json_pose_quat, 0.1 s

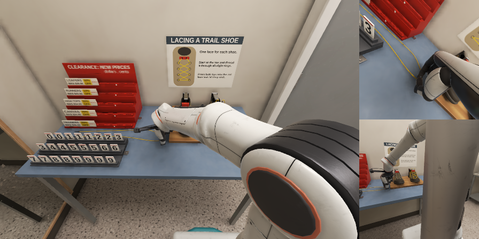R 555 263 12, 0 -1 -100, 97 23 -1, 0, tips 25 59 154, 27 75 156, 9 64 89, -14 60 80, -31 60 72. Base. Camera 27 159 587, 78 1 -63, 2 -100 0
{"arm": {"position": [0.555, 0.263, 0.012], "rotation": [0.002, 0.621, 0.784, -0.005], "gripper": 0.000, "thumb": [0.025, 0.059, 0.154], "index": [0.027, 0.075, 0.156], "middle": [0.009, 0.064, 0.089], "ring": [-0.014, 0.060, 0.080], "little": [-0.031, 0.060, 0.072]}, "base": [0.000, 0.000, 0.000]}

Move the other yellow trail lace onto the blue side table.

{"arm": {"position": [0.527, 0.253, 0.012], "rotation": [-0.004, 0.554, 0.833, -0.005], "thumb": [0.027, 0.078, 0.143], "index": [0.031, 0.058, 0.145], "little": [-0.030, 0.059, 0.073]}}
